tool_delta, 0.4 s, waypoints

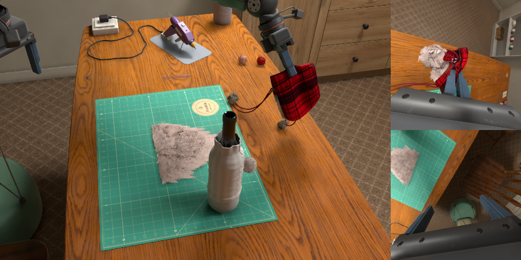R -377 488 691, 0 100 0, -55 0 -84, 110. L 268 633 944, 44 80 -41, 7 -49 -87, 5. Camera 861, 0 67 74, 100 0 0

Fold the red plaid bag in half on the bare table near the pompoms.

R500500500500500500500 L494422548485490486495
